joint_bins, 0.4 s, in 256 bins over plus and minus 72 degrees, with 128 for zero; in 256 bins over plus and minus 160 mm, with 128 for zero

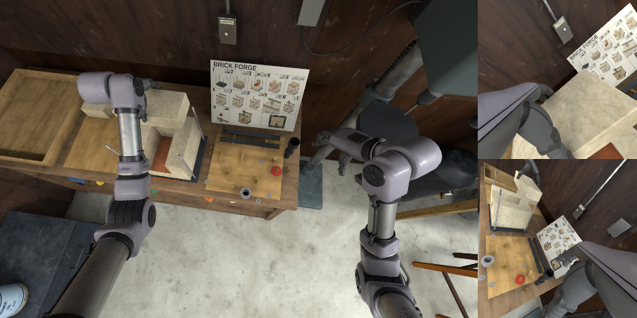R joints 9 20 132 36 -100 -7, 450 -270 361, 0 0 -100, 86 50 0, 96, tips 15 -12 123, 26 104 125, 5 107 125, -16 106 122, -40 102 103. L joints 37 6 83 10 -84 -11, 651 304 338, -2 5 -100, -98 17 3, 96, tips 15 10 123, 27 -115 118, 5 -114 121, -17 -114 118, -41 -106 101. Torso joints 786. Base. Head 0 68. Camera 216 0 934, 37 0 -93, 0 -100 0

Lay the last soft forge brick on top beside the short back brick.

128 128 128 128 128 128 254 128 128 128 128 128 128 128 128 128 128 128 128 128 128 128 123 127 119 126 142 128 253 128 128 128 128 128 128 128 128 127 128 128 128 128 128 128 128 128 128 128 128 128
